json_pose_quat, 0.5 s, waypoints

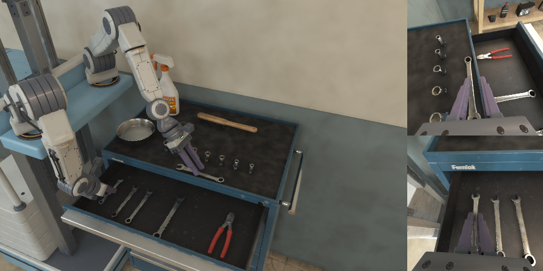R 512 -163 890, -6 62 -78, 99 -2 -10, 9. L 810 -50 1001, 59 -7 -80, -11 -99 0, 23. Camera 1115 -755 1742, -30 73 -61, 93 38 0
{"right": {"position": [0.512, -0.163, 0.890], "rotation": [0.263, -0.687, -0.647, -0.201], "gripper": 0.009}, "left": {"position": [0.810, -0.050, 1.001], "rotation": [0.018, 0.948, -0.050, 0.313], "gripper": 0.023}}

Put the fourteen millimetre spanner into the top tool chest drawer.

{"right": {"position": [0.510, -0.162, 0.870], "rotation": [0.275, -0.693, -0.638, -0.191], "gripper": 0.000}, "left": {"position": [0.806, -0.035, 0.998], "rotation": [0.006, 0.951, -0.014, 0.309]}}
